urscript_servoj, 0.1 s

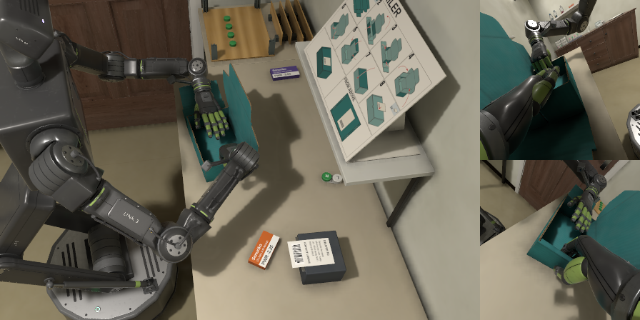R joints 40 29 -39 89 75 -82 -52, 469 -111 34, 0 0 -100, 4 100 0, 3, tips 15 40 122, 22 58 123, 4 59 123, -12 60 120, -27 60 109. L joints 32 27 -32 73 102 -78 -70, 447 84 9, -18 -46 -87, -9 89 -45, 30, tips 54 -104 74, 26 -143 97, 4 -153 102, -17 -145 97, -40 -123 85. Torso joints 397. Base. Camera 205 -891 1184, 22 56 -80, 94 -33 2
servoj([0.7000, 0.5072, -0.6783, 1.5512, 1.3119, -1.4367, -0.9095]) # right
rq_move(246) # right
set_thumb([0.015, 0.040, 0.122]) # right
set_index([0.022, 0.058, 0.123]) # right
set_middle([0.004, 0.059, 0.123]) # right
set_ring([-0.012, 0.060, 0.120]) # right
set_little([-0.027, 0.060, 0.109]) # right
servoj([0.5560, 0.4671, -0.5645, 1.2824, 1.7727, -1.3589, -1.2292]) # left
rq_move(176) # left
set_thumb([0.054, -0.104, 0.074]) # left
set_index([0.026, -0.143, 0.097]) # left
set_middle([0.004, -0.153, 0.102]) # left
set_ring([-0.017, -0.145, 0.097]) # left
set_little([-0.040, -0.123, 0.085]) # left
set_torso([0.397])
set_base([0.000, 0.000, 0.0000])

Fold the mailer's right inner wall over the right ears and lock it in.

servoj([0.6871, 0.4994, -0.6883, 1.5273, 1.3015, -1.4207, -0.9291]) # right
rq_move(255) # right
set_thumb([0.019, 0.068, 0.108]) # right
set_index([0.020, 0.043, 0.118]) # right
set_middle([0.004, 0.051, 0.120]) # right
set_ring([-0.012, 0.059, 0.120]) # right
set_little([-0.027, 0.059, 0.109]) # right
servoj([0.5559, 0.4587, -0.5666, 1.2558, 1.7788, -1.3673, -1.2371]) # left
rq_move(178) # left
set_thumb([0.055, -0.105, 0.074]) # left
set_index([0.026, -0.144, 0.097]) # left
set_middle([0.004, -0.153, 0.101]) # left
set_base([0.000, 0.000, 0.0003])
